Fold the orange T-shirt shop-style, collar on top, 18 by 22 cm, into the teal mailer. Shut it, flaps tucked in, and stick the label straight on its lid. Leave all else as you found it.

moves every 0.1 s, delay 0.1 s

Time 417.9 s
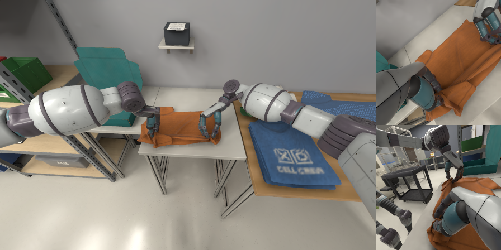C548 R531637357500571430400500500008t521544653i530572655m506571654e618578308 L460635359494595470480469407008t522456653i530428654m506428655e360564290 E500548

Rt500498500i500503500m500503500 Lt500502500i500497500m500497500
R500501500 L500501500i500498500
hold
Rt500499500m500501500 Lt500502500i500499500m500499500
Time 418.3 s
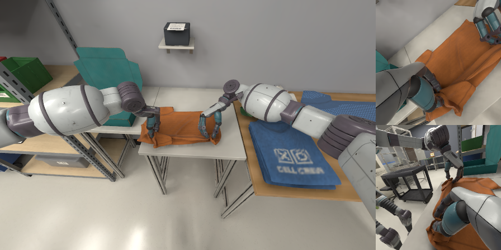C548 R531637357500571430400500500012t521542654i530574655m506574654e617578308 L460635360494595470480469407012t521458653i530425654m506425654e360564290 E500548

Rt500496500i500503500m500504500 Lt500504500i500497500m500497500
hold
Lt500502500
Ri500501500
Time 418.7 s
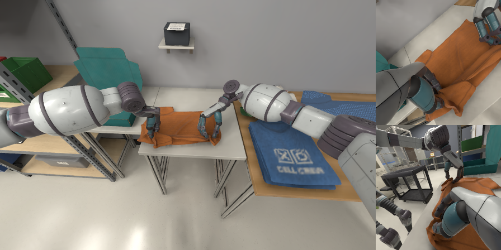C548 R531637357500571430400500500019t521538654i530577655m506578654e617578308 L460635360494595470480469407019t521462653i530423654m506422654e360564290 E500548

hold
Rt501499500i500501500m500501500 Lt500501500i500498500m500498500
Rt501496500i500504500m500503500 Lt500503500i500496500m500496500
Lm500497500
hold
Lt500502500m500499500
